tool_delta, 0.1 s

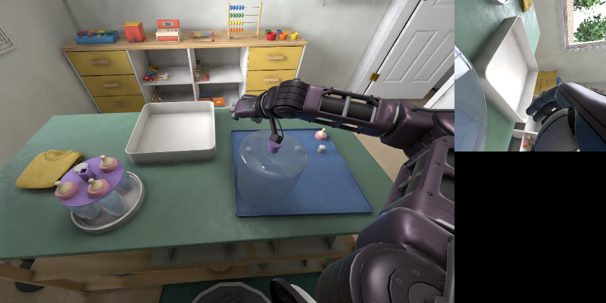R 61 341 454, 15 78 60, -96 -4 29, 51, tips 13 7 105, 18 71 105, 3 71 105, -11 71 102, -23 73 91. Base. Head -24 47. Camera 547, 0 73 68, 100 0 0

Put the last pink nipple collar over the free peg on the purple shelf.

R472453518509501511500t500499500m500500500r500500500l500500500 B500500500
